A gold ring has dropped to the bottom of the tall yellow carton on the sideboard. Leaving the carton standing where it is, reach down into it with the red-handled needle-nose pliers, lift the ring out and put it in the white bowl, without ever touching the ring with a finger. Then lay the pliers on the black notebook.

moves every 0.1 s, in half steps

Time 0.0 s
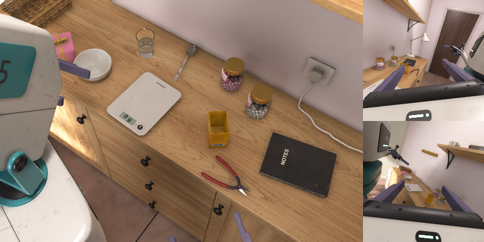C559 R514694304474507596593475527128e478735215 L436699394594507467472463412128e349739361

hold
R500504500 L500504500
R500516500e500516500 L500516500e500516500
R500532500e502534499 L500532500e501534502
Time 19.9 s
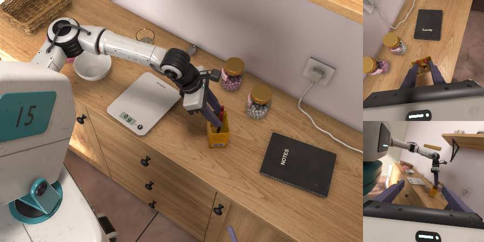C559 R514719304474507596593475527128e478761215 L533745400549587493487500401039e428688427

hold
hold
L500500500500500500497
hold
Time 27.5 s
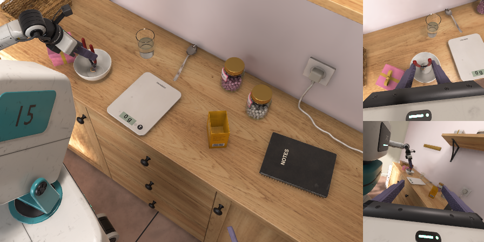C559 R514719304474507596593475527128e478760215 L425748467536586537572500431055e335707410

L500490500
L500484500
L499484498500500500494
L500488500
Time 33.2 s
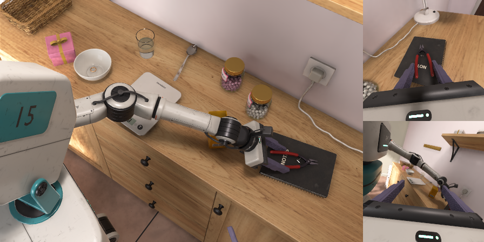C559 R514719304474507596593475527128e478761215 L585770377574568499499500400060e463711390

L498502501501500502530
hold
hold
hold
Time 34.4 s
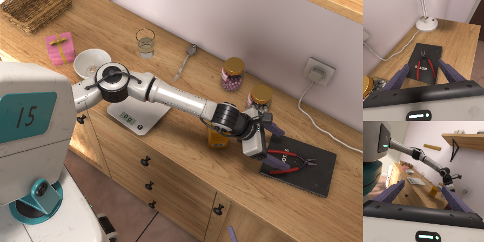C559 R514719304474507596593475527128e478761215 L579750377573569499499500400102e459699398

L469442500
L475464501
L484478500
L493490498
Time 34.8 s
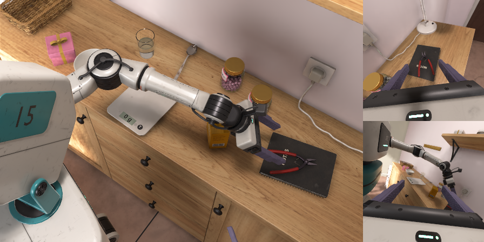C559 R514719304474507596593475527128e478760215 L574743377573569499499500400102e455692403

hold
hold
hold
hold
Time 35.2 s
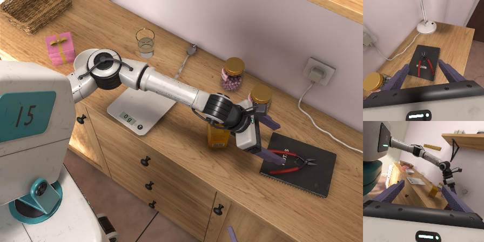C559 R514719304474507596593475527128e478760215 L575743377572569499499500400102e455692403

hold
hold
hold
hold
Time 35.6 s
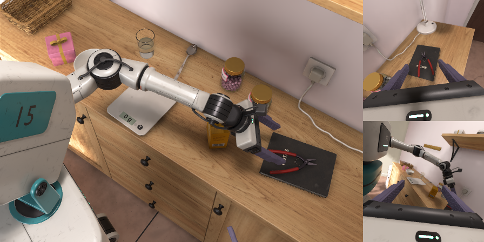C559 R514719304474507596593475527128e478760215 L575743377572569499499500400102e455692403

done
